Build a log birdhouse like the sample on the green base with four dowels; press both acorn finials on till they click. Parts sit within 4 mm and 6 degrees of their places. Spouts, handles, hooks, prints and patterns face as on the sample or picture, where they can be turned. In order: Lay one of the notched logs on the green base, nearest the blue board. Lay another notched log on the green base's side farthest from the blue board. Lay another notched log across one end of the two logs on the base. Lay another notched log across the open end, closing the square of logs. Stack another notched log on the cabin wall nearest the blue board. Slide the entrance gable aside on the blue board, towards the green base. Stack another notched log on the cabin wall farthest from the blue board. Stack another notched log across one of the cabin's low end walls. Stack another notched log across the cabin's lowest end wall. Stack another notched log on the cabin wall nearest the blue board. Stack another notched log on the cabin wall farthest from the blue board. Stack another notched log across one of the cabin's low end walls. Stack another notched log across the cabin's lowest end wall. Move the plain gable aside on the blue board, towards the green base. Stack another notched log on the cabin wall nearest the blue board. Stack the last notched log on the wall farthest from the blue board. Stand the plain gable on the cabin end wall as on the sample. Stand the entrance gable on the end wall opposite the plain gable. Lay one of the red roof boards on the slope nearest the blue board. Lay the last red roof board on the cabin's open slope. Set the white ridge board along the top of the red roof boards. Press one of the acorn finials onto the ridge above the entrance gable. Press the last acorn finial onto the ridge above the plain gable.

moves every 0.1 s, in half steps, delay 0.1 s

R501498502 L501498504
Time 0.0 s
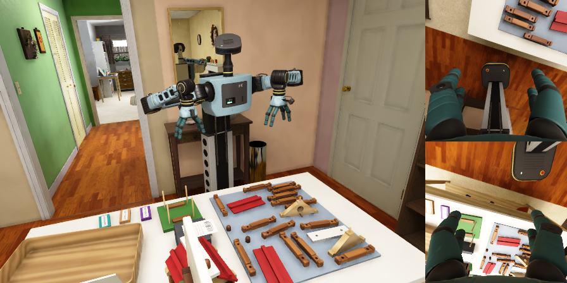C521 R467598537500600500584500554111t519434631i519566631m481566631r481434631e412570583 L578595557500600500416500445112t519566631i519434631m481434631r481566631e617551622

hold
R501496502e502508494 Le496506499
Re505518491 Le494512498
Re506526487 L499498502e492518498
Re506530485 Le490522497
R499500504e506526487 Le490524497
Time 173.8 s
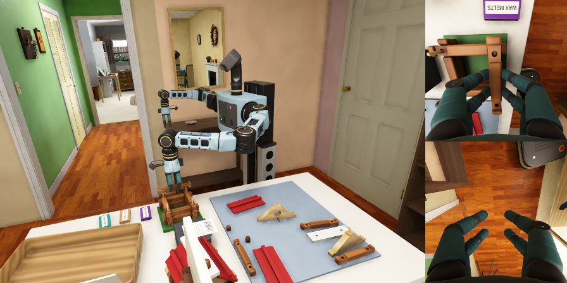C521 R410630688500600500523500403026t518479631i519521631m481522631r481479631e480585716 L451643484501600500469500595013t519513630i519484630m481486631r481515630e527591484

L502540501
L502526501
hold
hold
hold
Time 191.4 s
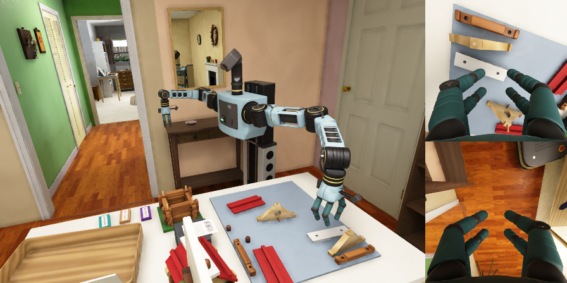C521 R410630688500600500523500403026t518479631i519521631m481522631r481479631e480585716 L597641422499600500412499452035t519525631i519474631m481475631r481525631e603578498

L569502482499522498500
L543502489499514498500
hold
hold
hold
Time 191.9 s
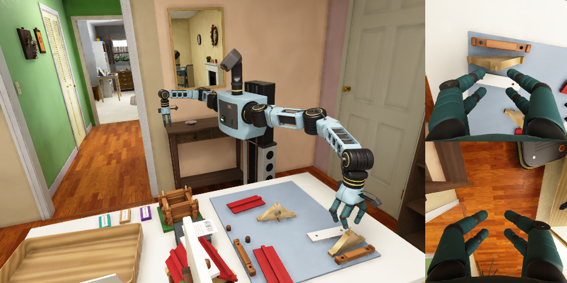C521 R410630688500600500523500403026t518479631i519521631m481522631r481479631e480585716 L604642420500600500409500459035t519525631i519474631m481475631r481525631e601579496

hold
hold
hold
hold
L498498501
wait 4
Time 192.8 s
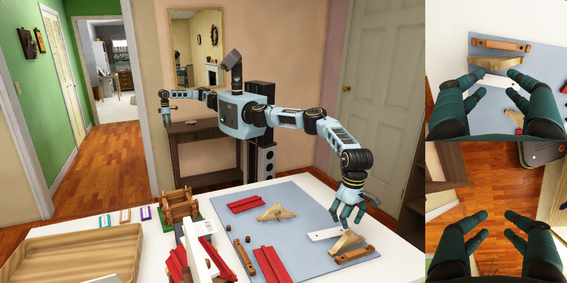C521 R410630688500600500523500403026t518479631i519521631m481522631r481479631e480585716 L604642420500600500409500459035t519525631i519474631m481475631r481525631e601579496

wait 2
L501512502
L501524504
L501534504
L501536504
L501536502502500501500
L501530502
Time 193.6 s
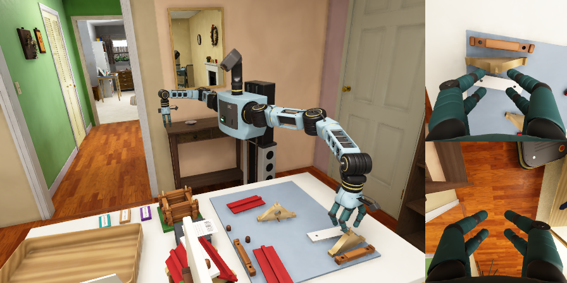C521 R410630688500600500523500403026t518479631i519521631m481522631r481479631e480585716 L604647420500600500409500459035t519525631i519474631m481475631r481525631e601580495

L500520500
hold
hold
hold
hold
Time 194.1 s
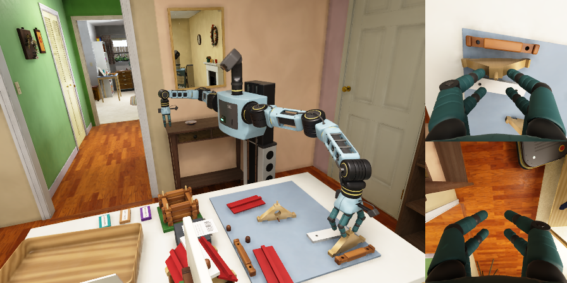C521 R410630688500600500523500403026t518479631i519521631m481522631r481479631e480585716 L604651420500600500409500459035t519525631i519474631m481475631r481525631e600580495

Lt500495500i500506500m500504500r500496500
hold
Lt500495500m500504500r500496500
Lt500495500i500506500m500504500r500496500
Lt500495500i500506500m500504500r500496500
Lt500495500i500506500m500504500r500496500
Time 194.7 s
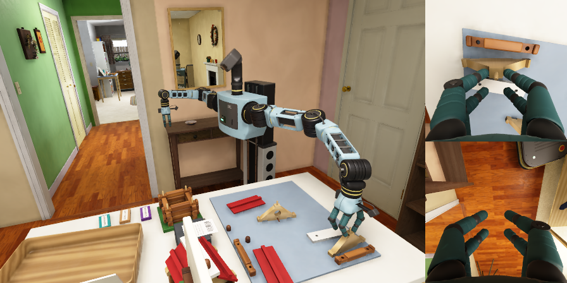C521 R410630688500600500523500403026t518479631i519521631m481522631r481479631e480585716 L604650420500600500409500459020t519518631i519482632m481481631r481519631e600580495

Lt500500499i500501500m500504500r500496500
Lt500500499i500500499m500504500r500496500
Lm500504500r500496500
Lt500500501m500504500r500496500
Lm500504500r500496500
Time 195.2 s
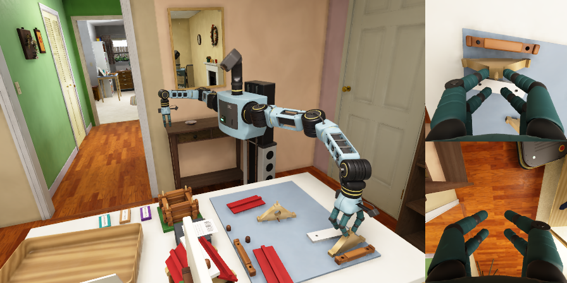C521 R410630688500600500523500403026t518479631i519521631m481522631r481479631e480585716 L604651420500600501409500459021t519518631i519481631m481486631r481514631e600580495

L501498502m500504500r500496500
Lt500498499m500499500r500501500
Lt500486494i500520492m500517492r500483492
Lt500474487i500536480m500532479r500468479
Lt500468481i500545466m500540467r500460467
